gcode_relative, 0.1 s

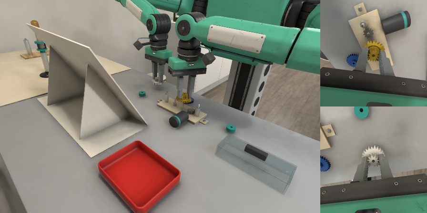R 453 -147 54, 0 0 -100, 4 -100 0, 24. L 513 52 73, 0 0 -100, 90 -44 0, 24. Base. Camera 960 406 354, -59 -62 -51, -74 68 3

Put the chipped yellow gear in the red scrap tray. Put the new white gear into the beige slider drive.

T1 G91 G1 X4.5 Y14.6 Z11.7 A-0.1 B0.1 C-5.8 S0.1
T2 G91 G1 X10.9 Y7.4 Z6.7 A0.0 B0.0 C0.7 S0.0
